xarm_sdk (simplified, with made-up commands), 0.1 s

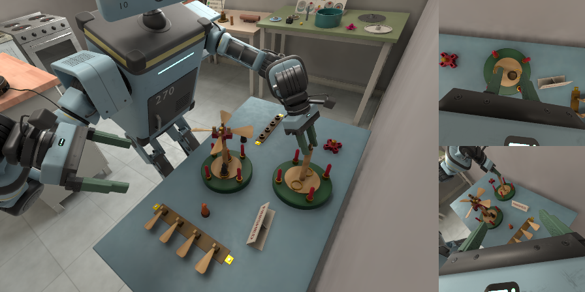R 380 -383 380, 51 62 -59, 77 -64 -1, 110. L 627 36 193, 43 -7 -90, -14 -99 1, 36. Base. Camera 740 -487 700, -48 53 -70, 80 59 -10
right.set_servo_cartesian([380.2, -382.8, 380.2, -178.9, -53.7, 49.3])
right.set_gripper_position(850)
left.set_servo_cartesian([627.2, 35.9, 193.2, 179.4, -26.0, -8.0])
left.set_gripper_position(280)
base.move(0.0, 0.0, 0.0)

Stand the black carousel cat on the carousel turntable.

right.set_servo_cartesian([380.1, -382.8, 380.3, -178.9, -53.7, 49.3])
left.set_servo_cartesian([608.4, 40.8, 227.2, 179.4, -26.0, -11.0])
